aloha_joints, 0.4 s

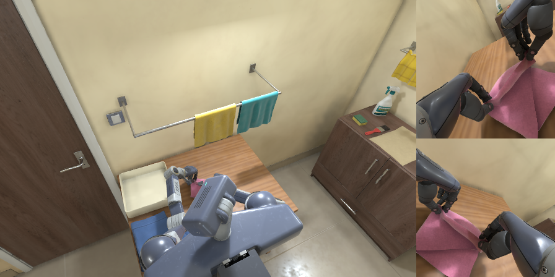R joints 62 41 -99 109 -4 -86 83, 487 -219 868, 19 1 -98, 81 -57 15, 0, tips 16 32 124, 21 47 124, 4 46 125, -12 46 122, -27 49 109. L joints -30 53 27 38 22 -64 -62, 597 -128 840, -1 -18 -98, -40 90 -16, 2, tips 16 -31 124, 21 -47 125, 7 -48 126, -12 -44 121, -28 -49 109. Torso joints 597. Base. Camera -264 187 2159, 63 -30 -72, -43 -90 0
[-0.530, 0.918, 0.464, 0.657, 0.377, -1.123, -1.074, 0.02, 0.016, -0.031, 0.124, 0.021, -0.047, 0.125, 0.007, -0.048, 0.126, -0.012, -0.044, 0.121, -0.028, -0.049, 0.109, 1.076, 0.720, -1.736, 1.911, -0.064, -1.497, 1.451, 0.00, 0.016, 0.032, 0.124, 0.021, 0.047, 0.124, 0.004, 0.046, 0.125, -0.012, 0.046, 0.122, -0.027, 0.049, 0.109, 0.597, 0.000, 0.000, 0.000]

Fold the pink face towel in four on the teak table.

[-0.455, 0.966, 0.475, 0.477, 0.418, -1.043, -1.207, 0.00, 0.020, -0.067, 0.107, 0.018, -0.027, 0.114, 0.005, -0.037, 0.119, -0.012, -0.043, 0.119, -0.027, -0.049, 0.109, 1.004, 0.707, -1.704, 1.846, -0.097, -1.444, 1.472, 0.00, 0.020, 0.068, 0.107, 0.018, 0.028, 0.114, 0.005, 0.037, 0.119, -0.013, 0.047, 0.122, -0.027, 0.049, 0.109, 0.597, 0.000, 0.000, 0.000]
